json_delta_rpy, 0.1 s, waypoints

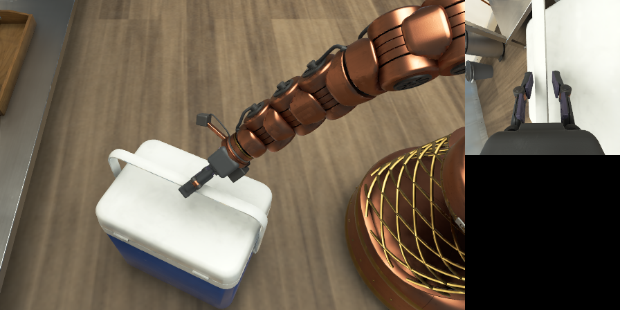R 752 -19 418, 70 16 -70, -40 -73 -56, 36. Camera 732 374 1112, -9 -56 -82, -100 8 5

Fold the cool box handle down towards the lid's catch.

{"arm": {"position": {"x": -5.7, "y": -12.5, "z": -2.3}, "rotation": {"roll": -0.5, "pitch": 0.5, "yaw": 0.0}}}
